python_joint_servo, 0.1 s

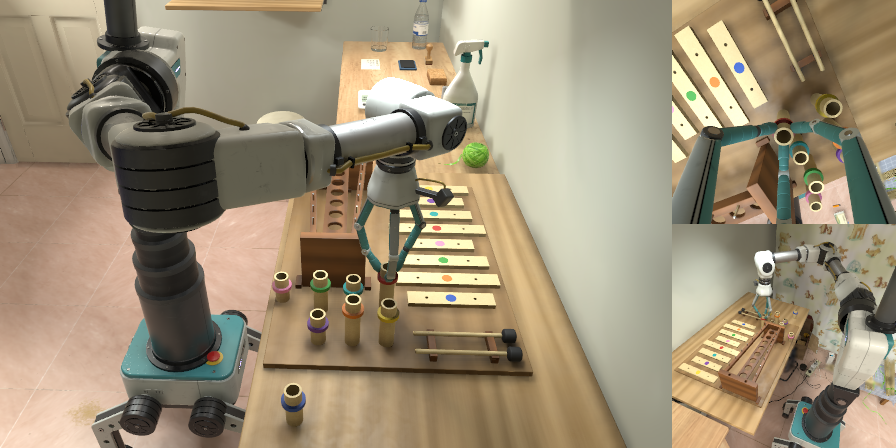R joints 125 60 -118 106 -79 83 10, 504 -269 111, 0 0 -100, -85 -52 0, 20, tips 0 -17 199, 14 8 199, -14 8 199. Torso joints 251. Base. Camera 433 -977 699, -2 82 -57, 100 3 0
arm.servo_j([2.178, 1.052, -2.063, 1.844, -1.378, 1.445, 0.171])
arm.gripper.move(0.020)
arm.move_thumb(0.000, -0.017, 0.199)
arm.move_index(0.014, 0.008, 0.199)
arm.move_middle(-0.014, 0.008, 0.199)
torso.move(0.251)
base.move(0.000, 0.000, 0.000)

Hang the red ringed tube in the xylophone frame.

arm.servo_j([2.191, 1.039, -2.050, 1.836, -1.361, 1.465, 0.175])
arm.gripper.move(0.006)
arm.move_thumb(0.000, -0.004, 0.195)
arm.move_index(-0.002, -0.001, 0.193)
arm.move_middle(0.003, -0.002, 0.193)
